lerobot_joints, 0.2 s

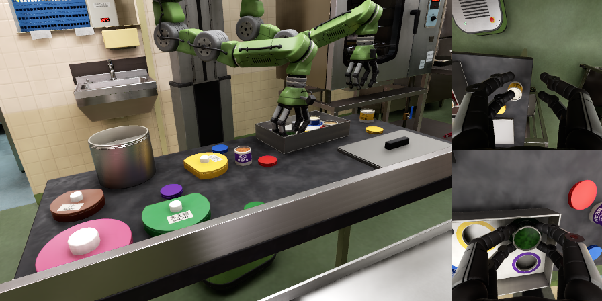R joints -26 -1 67 26 132 120 -97, 500 -25 45, -2 -15 -99, -13 -98 15, 29, tips 19 -23 146, 18 22 145, -18 24 146, -18 -24 146. L joints 30 -13 70 55 58 -145 -70, 448 409 125, 0 0 -100, 14 99 0, 41, tips 19 29 146, 18 -28 146, -18 -29 146, -18 29 146. Torso joints 786. Base. Camera 1144 -656 376, -79 48 -39, 54 84 -7
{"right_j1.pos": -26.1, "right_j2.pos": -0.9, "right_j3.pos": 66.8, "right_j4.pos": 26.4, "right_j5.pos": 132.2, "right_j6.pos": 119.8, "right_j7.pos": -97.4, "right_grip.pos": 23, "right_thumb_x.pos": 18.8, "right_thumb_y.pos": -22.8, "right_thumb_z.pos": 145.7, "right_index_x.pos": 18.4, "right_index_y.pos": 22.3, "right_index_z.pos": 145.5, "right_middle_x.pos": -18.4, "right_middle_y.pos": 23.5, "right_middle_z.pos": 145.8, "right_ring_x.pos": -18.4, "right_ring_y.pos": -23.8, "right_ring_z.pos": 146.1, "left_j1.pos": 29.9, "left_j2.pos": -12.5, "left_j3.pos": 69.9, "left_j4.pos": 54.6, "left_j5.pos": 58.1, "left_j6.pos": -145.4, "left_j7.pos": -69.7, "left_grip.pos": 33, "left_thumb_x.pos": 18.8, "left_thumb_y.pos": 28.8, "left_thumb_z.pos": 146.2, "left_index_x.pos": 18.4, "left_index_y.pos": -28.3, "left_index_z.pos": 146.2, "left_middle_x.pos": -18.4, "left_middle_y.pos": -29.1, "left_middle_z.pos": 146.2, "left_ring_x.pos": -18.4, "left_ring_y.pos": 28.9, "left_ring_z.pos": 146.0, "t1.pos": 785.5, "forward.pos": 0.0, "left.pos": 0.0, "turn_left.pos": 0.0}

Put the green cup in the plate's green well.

{"right_j1.pos": -26.1, "right_j2.pos": -0.9, "right_j3.pos": 66.6, "right_j4.pos": 26.4, "right_j5.pos": 132.4, "right_j6.pos": 119.5, "right_j7.pos": -97.3, "right_grip.pos": 12, "right_thumb_x.pos": 18.8, "right_thumb_y.pos": -21.8, "right_thumb_z.pos": 144.7, "right_index_x.pos": 18.4, "right_index_y.pos": 20.3, "right_index_z.pos": 144.5, "right_middle_x.pos": -18.4, "right_middle_y.pos": 20.5, "right_middle_z.pos": 144.7, "right_ring_x.pos": -18.4, "right_ring_y.pos": -20.8, "right_ring_z.pos": 145.1, "left_j1.pos": 29.9, "left_j2.pos": -12.4, "left_j3.pos": 69.8, "left_j4.pos": 54.5, "left_j5.pos": 58.0, "left_j6.pos": -145.4, "left_j7.pos": -69.7, "left_grip.pos": 33, "left_thumb_x.pos": 18.8, "left_thumb_y.pos": 28.3, "left_thumb_z.pos": 146.2, "left_index_x.pos": 18.4, "left_index_y.pos": -28.5, "left_index_z.pos": 146.1, "left_middle_x.pos": -18.4, "left_middle_y.pos": -29.3, "left_middle_z.pos": 146.2, "left_ring_x.pos": -18.4, "left_ring_y.pos": 29.4, "left_ring_z.pos": 146.0, "t1.pos": 785.4, "forward.pos": 0.0, "left.pos": 0.1, "turn_left.pos": 0.0}
